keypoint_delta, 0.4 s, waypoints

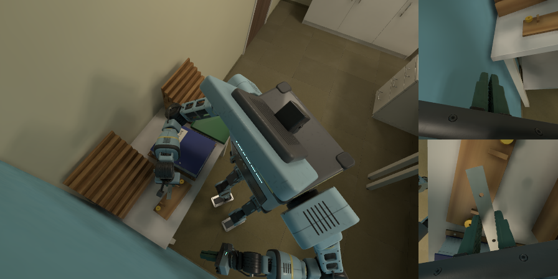R -137 1036 303, 0 100 0, -100 0 3, 21. L 36 1007 -9, -89 43 12, 38 57 72, 4. Base. Camera 1126, 5 87 48, 100 -6 0

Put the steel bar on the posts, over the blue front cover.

R488485541477500510523500490 L500500500502503503499498496 B500500500
